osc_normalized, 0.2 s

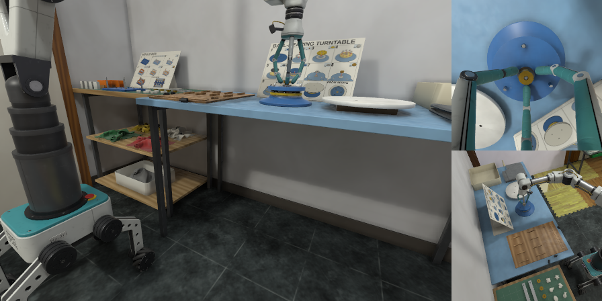R 582 -669 868, 0 0 -100, 95 31 0, 36, tips 0 -24 199, 21 12 199, -21 12 200. Base. Camera -275 -918 879, 81 49 -33, 52 -85 2

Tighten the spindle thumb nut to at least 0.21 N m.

[0.003, 0.005, 0.000, 0.011, 0.006, 0.695, 0.59, 0.000, 0.000, 0.000, 0.000, 0.000, 0.000, 0.000, 0.000, 0.000, 0.000, 0.000, 0.000]
